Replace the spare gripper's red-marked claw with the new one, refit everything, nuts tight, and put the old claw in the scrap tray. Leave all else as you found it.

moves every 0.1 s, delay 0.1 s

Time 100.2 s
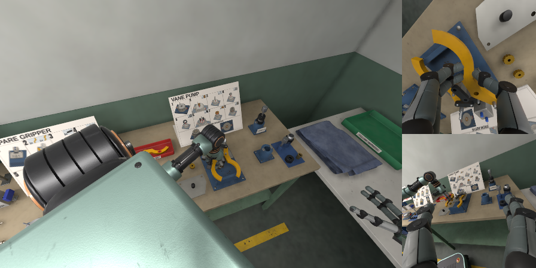C551 R630643297444516581580533550126t500425646i512574647m488574647e596617208 L519687355505600502405504532012t500513644i512484646m488483646e458634298 E546551

L506500502496500502500
hold
hold
hold
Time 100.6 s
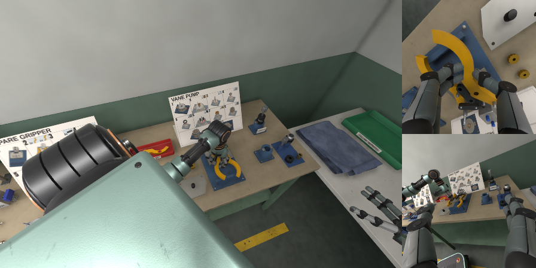C551 R630643297444516581580532550126t500425646i512574647m488574647e597617208 L521688356503600498405504532012t500513644i512484646m488483646e462634301 E546551

hold
L499501500502499498500
L498502499502498497500t500471482i500528486
L498502499502498498500
L499500499501499499500
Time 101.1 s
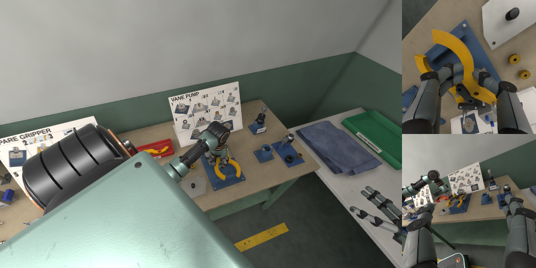C551 R630643297444516581580532550126t500425646i512574647m488574647e597617208 L520688356506600500405506530012t500513644i512484646m488483646e460634300 E546551

hold
hold
hold
hold
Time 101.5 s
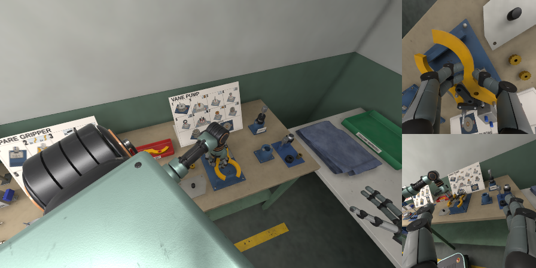C551 R630643297444516581580532550126t500425646i512574647m488574647e597617208 L521689356506600500405506530012t500514644i512484646m488483646e460634300 E546551

hold
L499500499
L499501499501500499500
L499505499
L499508500
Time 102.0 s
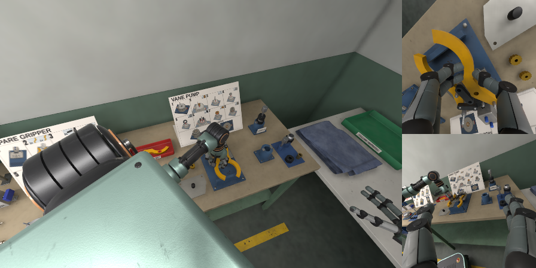C551 R630643297444516581580532550126t500425646i512574647m488574647e597617208 L521689356507600501405506530012t500514644i512484646m488483646e460634299 E546551

L499510500
L499509499
L499509499
L499509499
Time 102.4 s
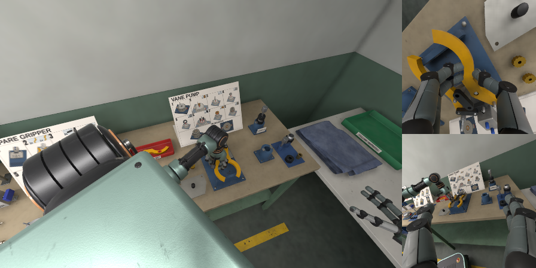C551 R630643297444516581580532550126t500425646i512574647m488574647e597617208 L521693356507600501405506530012t500514644i512484646m488483646e460634299 E546551

L499505499
hold
hold
hold
hold
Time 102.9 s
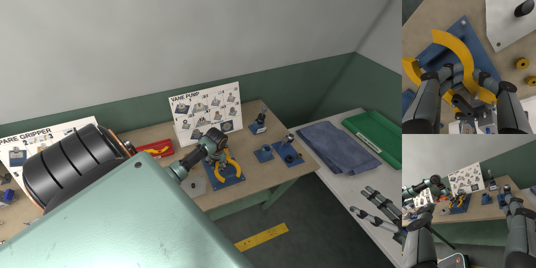C551 R630643297444516581580532550126t500425646i512574647m488574647e597617208 L521696356507600501405506530013t500514644i512484646m488483646e460634298 E546551

L499500499t500484493i500515494m500514495
Lt500499500i500501500m500501500
Lt500501500i500499500m500499500
L499499500t500502500i500497500m500497500
L499496500t500503500i500497500m500497500
L499490500
L499480500
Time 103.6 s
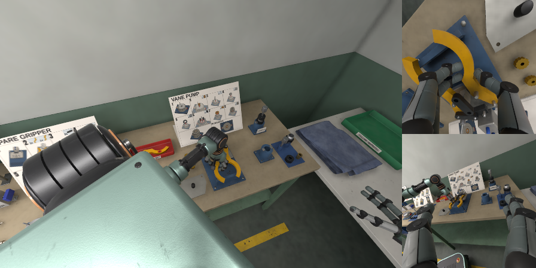C551 R630643297444516581580532550126t500425646i512574647m488574647e597617208 L521694356507600501405506530020t500518645i512480646m488479646e460634298 E546551

L500471501500498500500t500503500i500498500
L502466507499491500500t500504500
L506467516499481500500
L509477527498471501500t500503500m500499500
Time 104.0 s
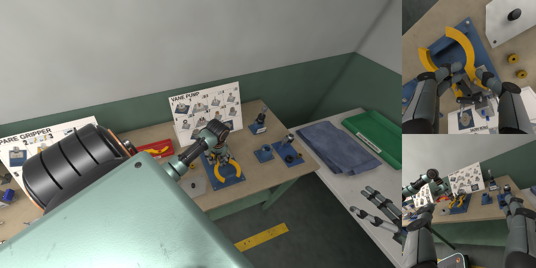C551 R630643297444515581580532550126t500425646i512574647m488574647e597617209 L521684358507600501402506521024t500521645i512479646m488479646e460634301 E546551

L512490533498464501500t500502501
L511504531498466500500t500501501
L508516523499475500500
L503522513500485500500
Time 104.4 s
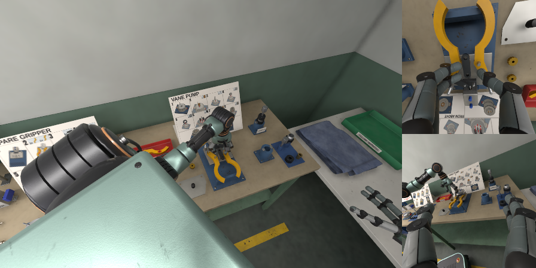C551 R630643297444516581580532550126t500425646i512574647m488574647e596617208 L526683371505600501404505472027t500523646i512479646m488478646e469629312 E546551

L501521504501493500500
L499516500
L499509499
L499504499
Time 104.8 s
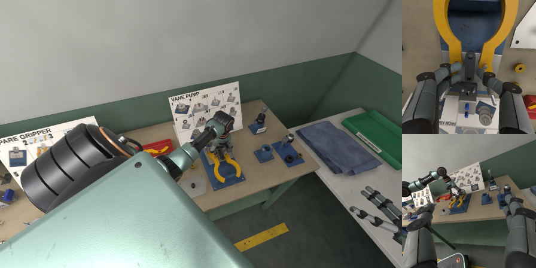C551 R630643297444516581580532550126t500425646i512574647m488574647e597617208 L527690373505600502406505466027t500523646i512479646m488478646e471629312 E546551

hold
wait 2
Lt500501500
hold
hold
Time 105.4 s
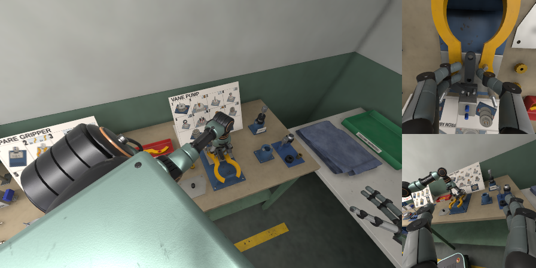C551 R630643297444516581580532550126t500425646i512574647m488574647e597617208 L527690373505600502406505466026t500522645i512479646m488478646e471629312 E546551

Lt500496500i500504500m500504500
L498499498
Lt500496500i500504500
L499499499t500496500i500504500m500504500
Lt500496500i500504500m500504500
Lt500496500i500504500
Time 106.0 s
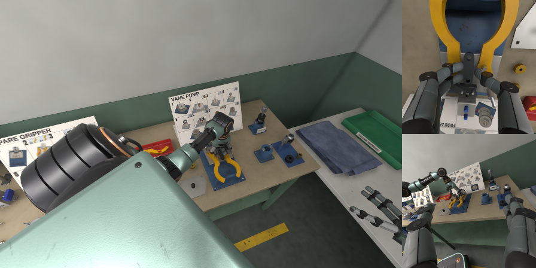C551 R630643297444516581580532550126t500425646i512574647m488574647e597617208 L526691373505600502406505466018t500518645i512483646m488482646e470629311 E546551

Lt500501500i500499500m500504500
Lt500488495i500509497m500509497
Lt500475487i500519492m500518492
L499497499t500465479i500527487m500525487
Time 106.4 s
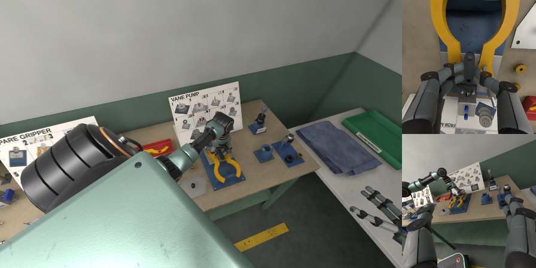C551 R630643297444516581580532550126t500425646i512574647m488574647e597617208 L526691373505600502406505466012t500515645i512485646m488485646e471629311 E546551

L499493499t500467480i500526487
L497486501499505500500i500527486m500526487
L495481504499511500500
L491478508500523500500
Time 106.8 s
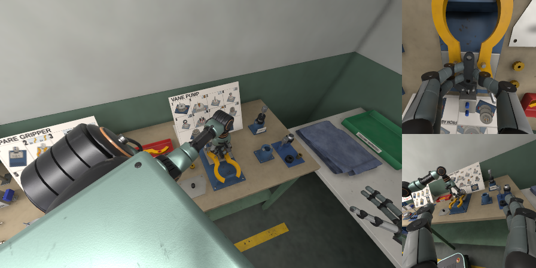C551 R630643297444516581580532550126t500425646i512574647m488574647e597617208 L526687373505600501405505471011t500514644i512485646m488485646e470629312 E546551

L487479511500534500500
L483486515500542500500
L482494516500544500500
L484500514499540500500
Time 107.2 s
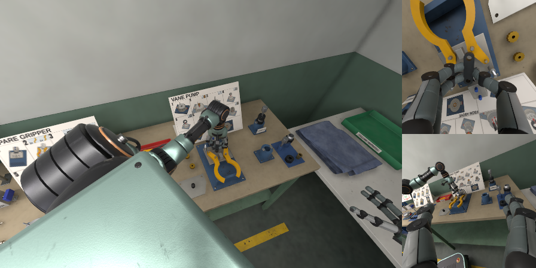C551 R630643297444516581580532550126t500425646i512574647m488574647e597617208 L520681379505600499404505527011t500514644i512485646m488486646e465626319 E546551

L488504511499533499500
L491512507500524499500
L494519503501514500500
L497517500501506500500
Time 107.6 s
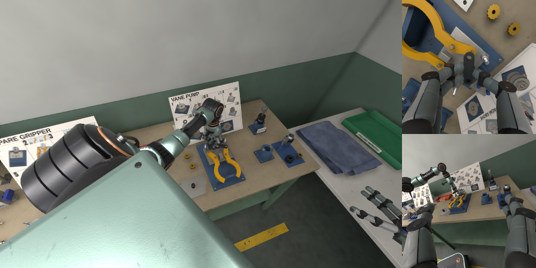C551 R630643297444516581580532550126t500425646i512574647m488574647e597617208 L516685383505600496420506559011t500514644i512485646m488486646e464624321 E546551

L499511500500502500500
L500505499
hold
hold
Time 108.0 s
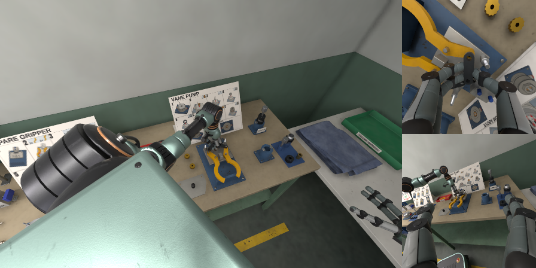C551 R630643297444516581580532550126t500425646i512574647m488574647e597617208 L516689383504600496421506561011t500514644i512485646m488486646e465624321 E546551

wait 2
L499502499500501500500
L499506499499501500500
L500507499
L500507499
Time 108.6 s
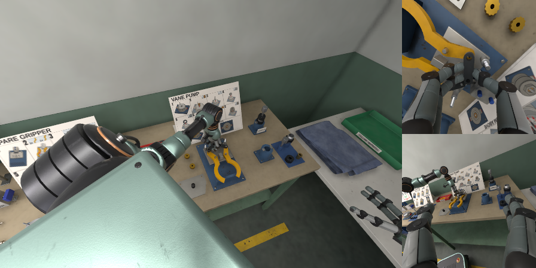C551 R630643297444516581580532550126t500425646i512574647m488574647e597617208 L516690383504600495421506561011t500514644i512485646m488486646e466624321 E546551

L499507499
L499506499
L499503499
hold
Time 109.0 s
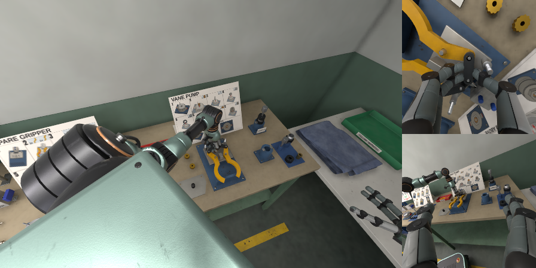C551 R630643297444516581580532550126t500425646i512574647m488574647e597617208 L516694383504600495421507561011t500514644i512485646m488486646e467624321 E546551

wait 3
Lt500483492i500514494m500514494
Lt500499500i500501500m500501500
Lt500501500i500499500m500499500
Lt500503500i500497500m500498500
L499496499t500503500i500497500m500497500
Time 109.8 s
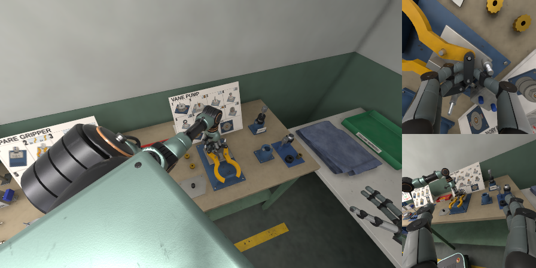C551 R630643297444516581580532550126t500425646i512574647m488574647e597617208 L516694383504600495421507561016t500516645i512483646m488483646e467624321 E546551

L499491499t500503500i500496500m500496500
L499481500
L499473499t500503500
L498469497501500499500t500503500m500498500
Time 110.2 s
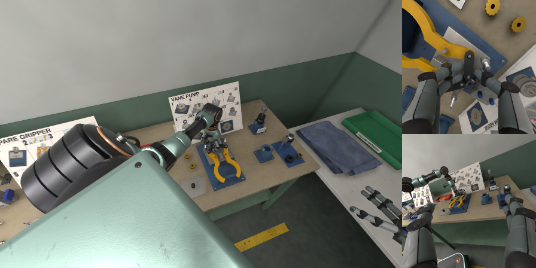C551 R630643297444516581580532550126t500425646i512574647m488574647e597617208 L516689383504600495421506561022t500519645i512480646m488480646e466624321 E546551

L496471493504500499500i500499500
L490480483509500498500
L484490471513500496500t500501500
L478497459515500495500
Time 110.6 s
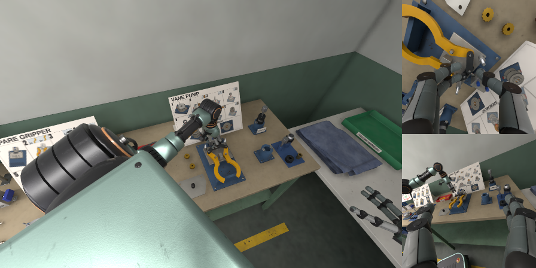C551 R630643296443516581580532550126t500425646i512574647m488574647e596617208 L512679377507599507421502562026t500522645i512479646m488479646e452627315 E546551

L474499452515500495500
L474501451512499496500
L474505452509499497500
L475514453505500499500
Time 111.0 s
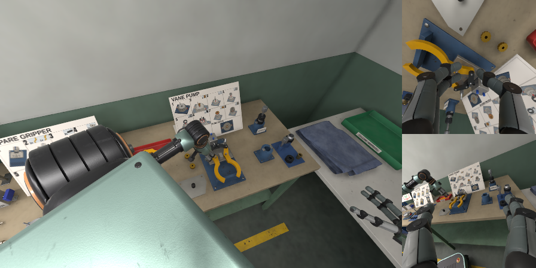C551 R631643297443516581580532550126t500425646i512574647m488574647e597617209 L504679360512596524421495561026t500522645i512479646m488479646e435628302 E546551

L476523454
L477529458499500501500
L480529465498500501500
L486521475
